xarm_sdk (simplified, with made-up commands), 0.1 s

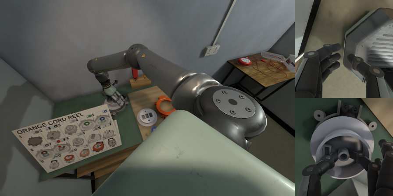R 641 -231 881, -7 -2 -100, -94 -33 7, 18, tips 0 -19 145, 23 79 145, 0 16 146, -23 77 145. L 121 284 435, 1 -1 -100, 1 -100 1, 13, tips 0 17 145, 23 -15 147, 0 -15 147, -23 -15 147. Base. Head -46 52. Camera 107 -54 1537, 43 -44 -79, -72 -70 0
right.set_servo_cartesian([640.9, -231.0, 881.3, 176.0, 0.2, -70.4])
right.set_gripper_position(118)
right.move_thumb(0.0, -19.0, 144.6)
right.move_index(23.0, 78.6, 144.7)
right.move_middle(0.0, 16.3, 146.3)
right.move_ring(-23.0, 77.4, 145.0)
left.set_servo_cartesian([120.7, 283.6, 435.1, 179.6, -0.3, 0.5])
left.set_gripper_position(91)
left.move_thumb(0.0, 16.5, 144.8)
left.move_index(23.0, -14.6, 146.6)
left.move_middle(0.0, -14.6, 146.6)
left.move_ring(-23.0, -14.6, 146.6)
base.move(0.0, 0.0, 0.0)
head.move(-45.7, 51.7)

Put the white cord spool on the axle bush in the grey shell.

right.set_servo_cartesian([640.6, -231.0, 879.4, 176.1, 0.2, -70.5])
right.set_gripper_position(21)
right.move_thumb(0.0, -6.2, 140.3)
right.move_index(23.0, 78.3, 144.8)
right.move_middle(0.0, -1.1, 139.0)
right.move_ring(-23.0, 78.3, 144.9)
left.set_servo_cartesian([120.7, 283.8, 434.9, 179.5, -0.4, 0.5])
left.set_gripper_position(94)
left.move_thumb(0.0, 16.9, 144.9)
left.move_index(23.0, -15.4, 146.6)
left.move_middle(0.0, -15.4, 146.6)
left.move_ring(-23.0, -15.4, 146.6)
base.move(0.2, -0.1, 0.0)
